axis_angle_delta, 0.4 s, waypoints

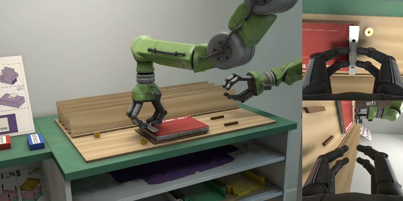R 445 -37 931, 26 94 -21, 1 22 98, 19, tips 18 -17 147, 18 17 147, -18 17 147, -18 -18 147. L 395 328 867, 0 0 -100, -1 100 0, 13, tips 18 16 130, 18 -14 130, -18 -14 130, -18 15 131. Base. Camera -649 799 1257, 88 -41 -25, -43 -90 -3

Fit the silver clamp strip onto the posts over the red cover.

right position: 0.0 0.0 0.0; gripper: 1.9; thumb: 0.0 0.0 -0.1; index: 0.0 0.0 0.0; middle: 0.0 0.0 0.0; ring: 0.0 0.0 0.0
left position: 0.0 -1.2 -0.2; gripper: 0.0; thumb: 0.0 -0.4 -0.2; index: 0.0 0.8 -0.4; middle: 0.0 0.8 -0.4; ring: 0.0 -1.0 -0.5
base: 0.0 0.0 0.0
